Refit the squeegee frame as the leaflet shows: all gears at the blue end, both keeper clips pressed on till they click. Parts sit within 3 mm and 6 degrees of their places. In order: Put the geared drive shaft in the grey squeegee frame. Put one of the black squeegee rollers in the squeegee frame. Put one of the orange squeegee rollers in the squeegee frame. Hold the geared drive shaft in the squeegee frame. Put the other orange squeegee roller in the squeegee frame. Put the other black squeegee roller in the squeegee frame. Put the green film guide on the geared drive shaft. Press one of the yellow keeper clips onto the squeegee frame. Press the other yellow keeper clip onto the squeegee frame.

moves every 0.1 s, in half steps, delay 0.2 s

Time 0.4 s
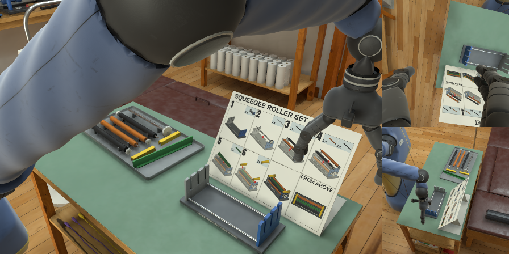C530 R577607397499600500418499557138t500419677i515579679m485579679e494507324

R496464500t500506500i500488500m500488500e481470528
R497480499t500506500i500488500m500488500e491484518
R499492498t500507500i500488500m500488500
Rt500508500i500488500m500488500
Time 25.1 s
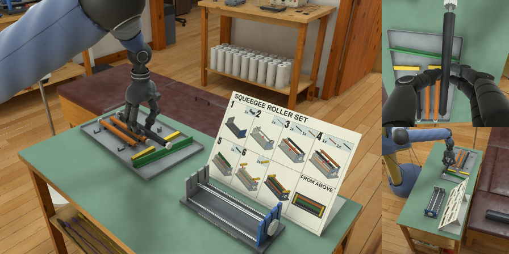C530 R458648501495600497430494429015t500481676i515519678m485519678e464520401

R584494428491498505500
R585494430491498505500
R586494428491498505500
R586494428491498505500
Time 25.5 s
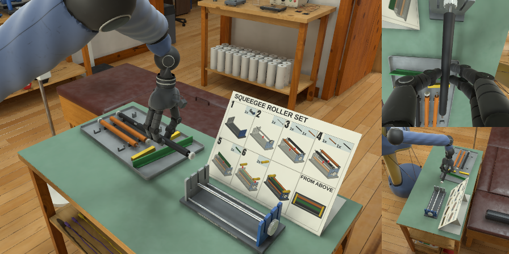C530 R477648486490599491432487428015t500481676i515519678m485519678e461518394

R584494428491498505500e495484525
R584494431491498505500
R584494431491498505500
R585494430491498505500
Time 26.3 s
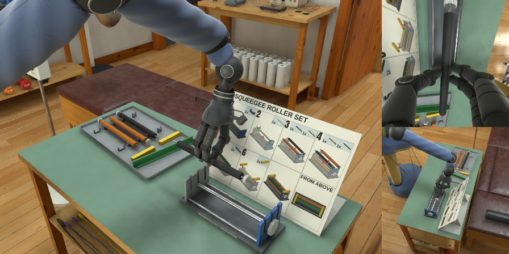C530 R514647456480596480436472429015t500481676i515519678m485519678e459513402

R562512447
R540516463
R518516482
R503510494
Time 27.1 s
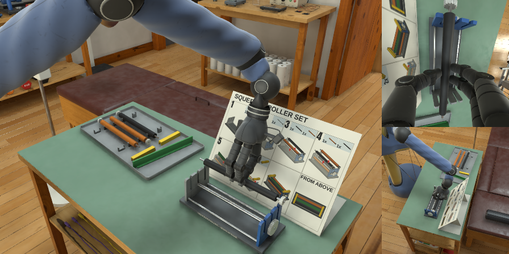C530 R533652441479595477436469429015t500481676i515519678m485519678e463518408

Rm500484494
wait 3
R499498498
R498500496
R496502497501500502500
R497504499
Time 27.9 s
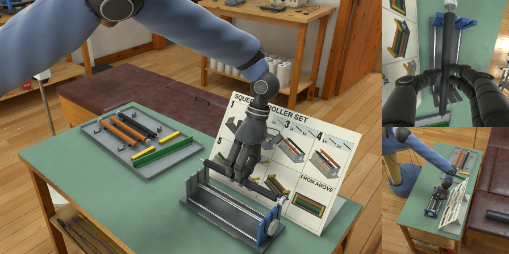C530 R533653441480595477436469429015t500481676i515519678m485519678e463518408

R497508499
R497510499
R496514497
R497518499
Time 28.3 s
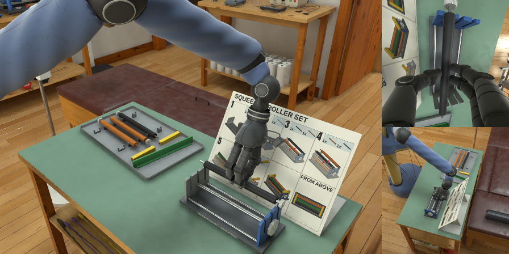C530 R533655441479595477437469429015t500481676i515519678m485519678e464519408

R497526499
R497534499
R496540497
R497540499
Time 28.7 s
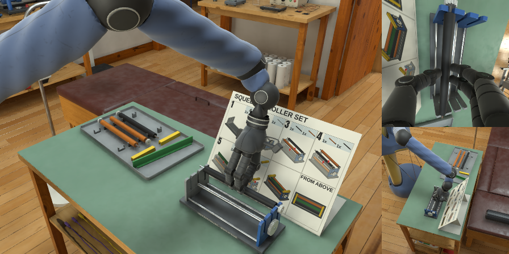C530 R533660441479595477437469429015t500481676i515519678m485519678e466522407

R497532499
R497518499
R497506499
hold
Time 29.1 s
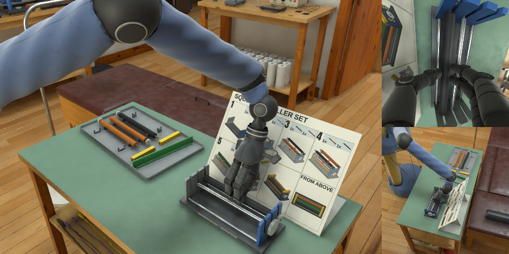C530 R533669441479595477437469429015t500481676i515519678m485519678e469528407

hold
Rt500514495i500487496m500488496
Rt500505499i500496499m500496499
Rt500499500i500501500m500501500
Rt500498500i500502500m500502500
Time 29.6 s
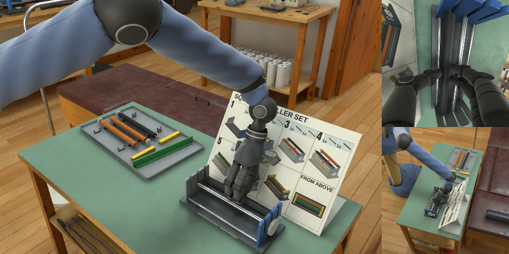C530 R533670441479595477437469429016t500481676i515519678m485519678e469528407

hold
hold
R496496497
R496482497
R496464500i500501500
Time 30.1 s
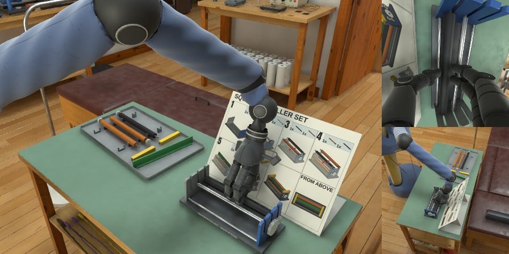C530 R533670441479595477437469429020t500478676i515521678m485521678e469528407

R487436509
R476414519502500499500t500499500m500501500
R459408533t500498500i500501500
R445418545503502496500
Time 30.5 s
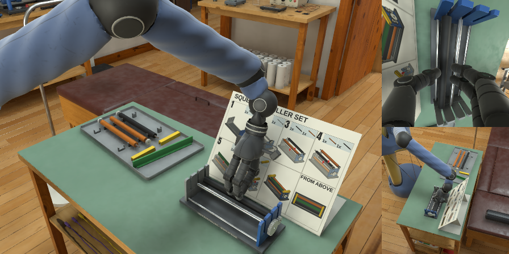C530 R532663441479595477437469429021t500478676i515522678m485521678e466524407

R432436556504502495500m500501500
R425452564507502496500
R421466569507502496500
R417474571507502496500
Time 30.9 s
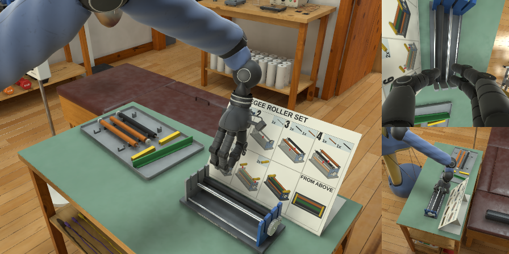C530 R522646451482596480435473429023t500476676i515522678m485522678e458512403

R416478572509502495500
R416482572508502494500
R416486572508502494500
R417488573509502495500
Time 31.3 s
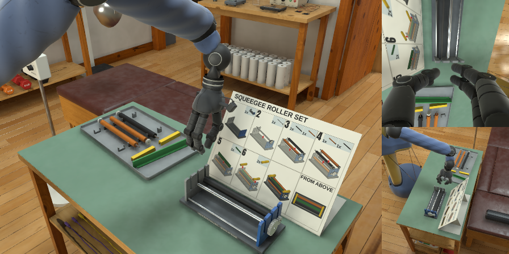C530 R505640467486598485433479428024t500476676i515523678m485523678e455509396

R417490573509502495500
R417494573509502495500
R415498574509502495500
R415502574509502495500
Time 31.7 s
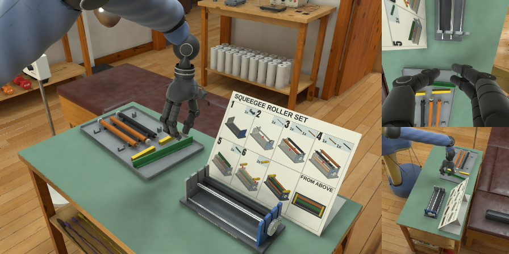C530 R487638483492599490432487428024t500476676i515523678m485523678e455510395

R416506572509502495500
R416510572508502494500
R416512572508502494500
R417514573509502495500
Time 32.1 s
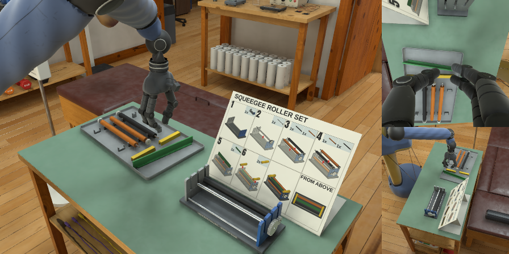C530 R469639499496600495430494429024t500476676i515523678m485523678e459514399

R418518572509502495500
R417520571509502495500
R417522571508502494500
R417524571508502494500
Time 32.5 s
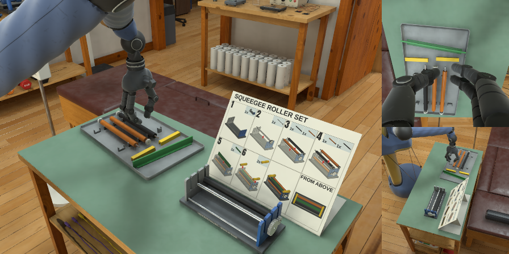C530 R452642515502600500429501430024t500476676i515523678m485523678e461515413

R417526571507502496500
R422528571508500498500
R428538565506500499500
R438546558
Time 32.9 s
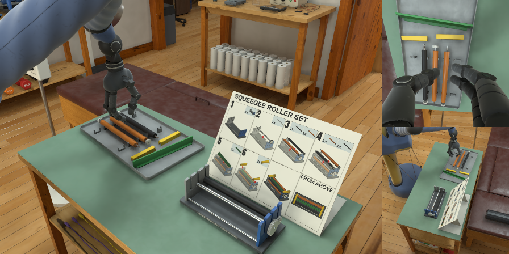C530 R434648530507600504428508431024t500476676i515523678m485523678e459511434

R459544542
R478536523
R491526509
R496514502
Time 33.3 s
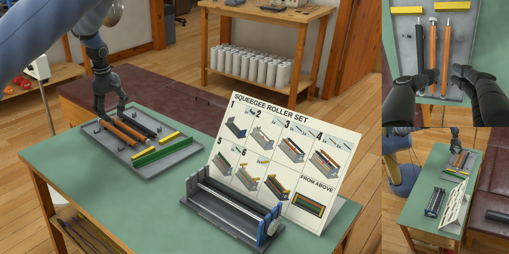C530 R422657543508600506428510431024t500476676i515523678m485523678e454510455

R497506499
R498502501
R498500501
hold
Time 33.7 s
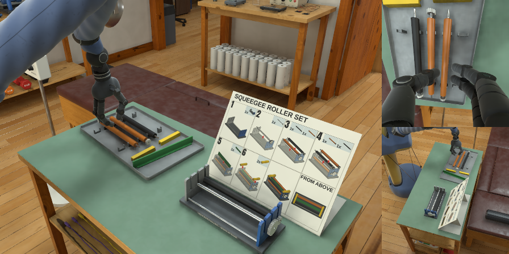C530 R421662544507600507428510431024t500476676i515523678m485523678e455513458

hold
R500512500
R501530502
R502546504
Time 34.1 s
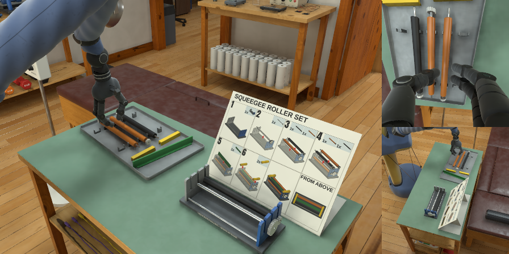C530 R421662544507600507428510431024t500476676i515523678m485523678e455513459

R502554504
R501546502
R498530501
R497512499
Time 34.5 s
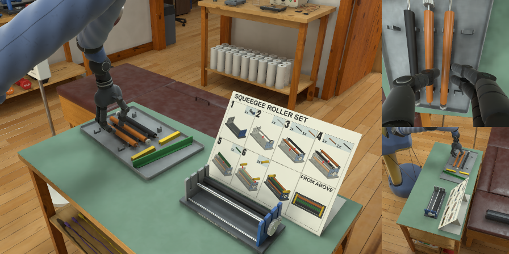C530 R422672545507600507428510431024t500476676i515523678m485523678e456518464

hold
hold
hold
Rt500503500i500496500m500496500
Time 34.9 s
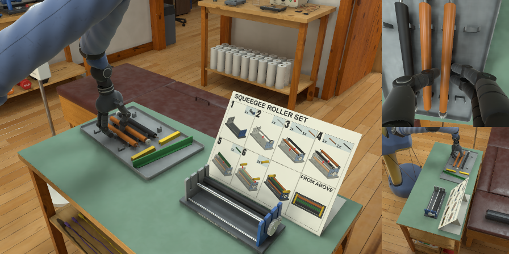C530 R422676545507600507428510431024t500476676i515523678m485523678e457520467

Rt500504500i500495500m500495500
Ri500495500m500495500
Rt500502499i500498499m500498499
Rt500510496i500492497m500492497
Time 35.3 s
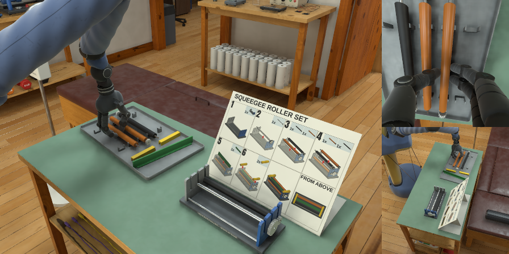C530 R422676545507600507428510431019t500478676i515520678m485520678e457520467

Rt500518492i500486494m500487494
Rt500520492i500485494m500485494
Ri500484494m500484494
Rt500519492
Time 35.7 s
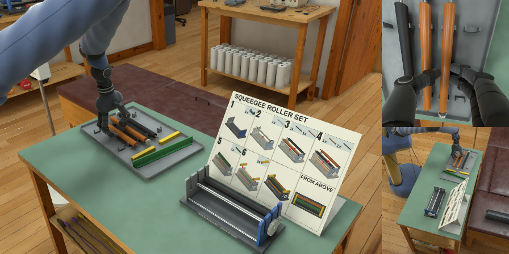C530 R422676545507600507428510431016t500480675i515519678m485519677e457520467

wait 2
R499482498
R500462496
R507430487
R516408476500506500500
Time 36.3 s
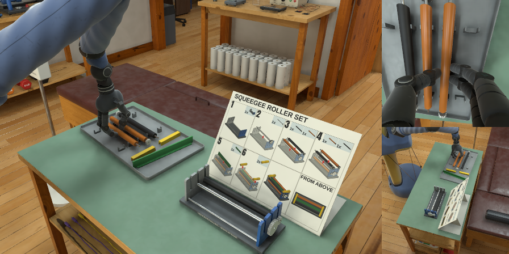C530 R422674545507599507428510431016t500480675i515519678m485519678e457519466

R535406455498522501500
R549416438497536504500
R559436428495552507500
R565456423495564507500
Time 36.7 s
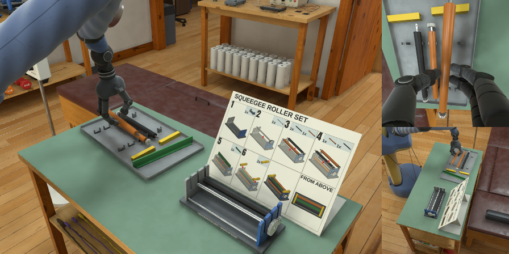C530 R428657538507600506421509439016t500480675i515519678m485519678e458513450

R564474424495568507500
R560484425495566507500
R558490429495562507500e522540416
R555494433497558506500e503512424
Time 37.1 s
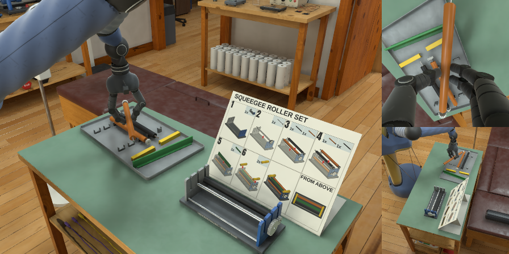C530 R441649522502600502402502480016t500480675i515519678m485519678e464518426

R553496434498556505500e478476432
R551494435498556505500e463454438
R551494435501556506500e467470434
R553494434503554505500e482498423
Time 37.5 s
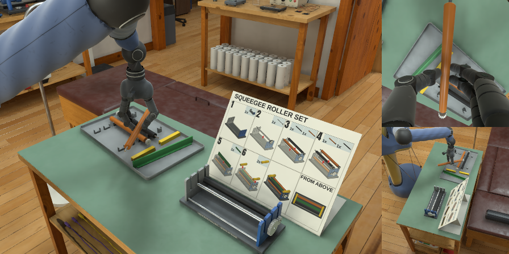C530 R453648508496600501403496523016t500480675i515519678m485519678e465521407

R553496434503554505500e490516417
R551496435503554505500e488518418
R552494432505556504500e482514419
R555492428505560504500e474508416
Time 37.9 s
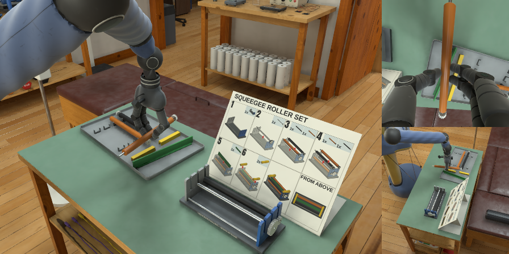C530 R465648494492600506420490560016t500480675i515519678m485519678e459518390

R557492425506562503500
R562494420506566503500
R564494416508568503500
R564496415508570503500
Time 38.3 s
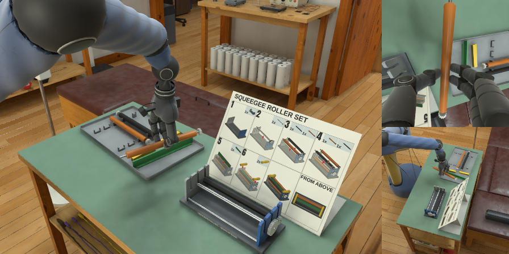C530 R478648479493599514455484588016t500480675i515519678m485519678e453520371

R564494415509570500500
R564494415508570498500
R563494417510570497500
R563494417509570495500
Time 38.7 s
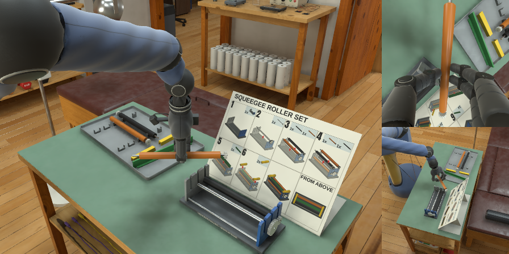C530 R493647461501597522506478597016t500480675i515519678m485519678e444523352

R567494413506566495500
R573494407506558495500
R572500410504544495500
R563508422501524497500
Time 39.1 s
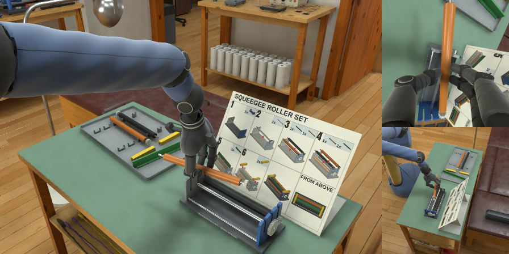C530 R508647443515596525552471581016t500480676i515519678m485518678e435526338

R545516444499510498500
R527518470
R510512488
R502504499
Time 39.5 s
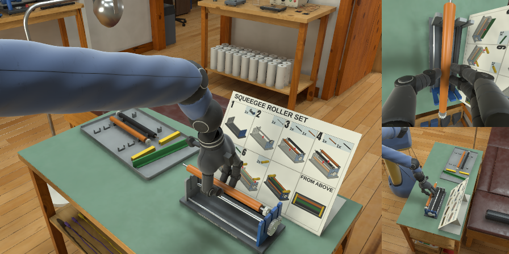C530 R520650428520595524564469570016t500480676i515519678m485518678e431529332

R498500501
hold
R496498502499500498500
hold
